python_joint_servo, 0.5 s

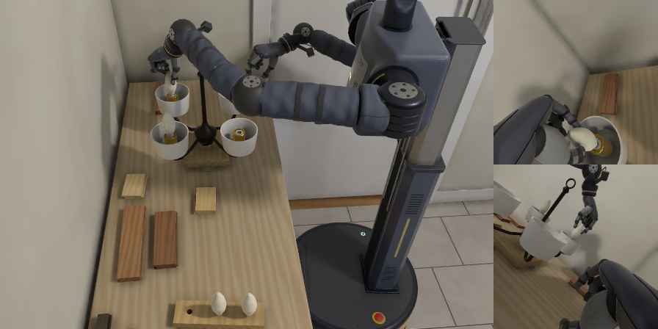R joints -29 24 35 131 79 -55 -41, 393 -325 962, 47 24 -85, 76 38 53, 32, tips 15 14 124, 15 79 126, 6 44 74, -10 40 66, -21 39 60. L joints 89 -4 -84 52 75 -59 16, 653 -148 1067, 0 0 -100, -74 67 0, 12, tips 10 -28 124, 18 -66 125, 6 -45 70, -10 -42 61, -22 -41 56. Torso joints 740. Base. Camera 389 1093 1894, 2 -72 -69, -100 -3 0
right.servo_j([-0.507, 0.410, 0.611, 2.280, 1.372, -0.958, -0.712])
right.gripper.move(0.032)
right.move_thumb(0.015, 0.014, 0.124)
right.move_index(0.015, 0.079, 0.126)
right.move_middle(0.006, 0.044, 0.074)
right.move_ring(-0.010, 0.040, 0.066)
right.move_little(-0.021, 0.039, 0.060)
left.servo_j([1.557, -0.074, -1.458, 0.916, 1.316, -1.026, 0.286])
left.gripper.move(0.012)
left.move_thumb(0.010, -0.028, 0.124)
left.move_index(0.018, -0.066, 0.125)
left.move_middle(0.006, -0.045, 0.070)
left.move_ring(-0.010, -0.042, 0.061)
left.move_little(-0.022, -0.041, 0.056)
torso.move(0.740)
base.move(0.000, 0.000, 0.000)

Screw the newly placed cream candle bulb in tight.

right.servo_j([-0.506, 0.411, 0.610, 2.279, 1.370, -0.958, -0.711])
right.move_index(0.015, 0.079, 0.125)
right.move_middle(0.006, 0.044, 0.075)
right.move_little(-0.021, 0.040, 0.060)
left.servo_j([1.556, -0.075, -1.458, 0.913, 1.317, -1.027, 0.283])
left.gripper.move(0.000)
left.move_thumb(0.008, -0.050, 0.120)
left.move_index(0.023, -0.047, 0.120)
left.move_little(-0.021, -0.041, 0.055)
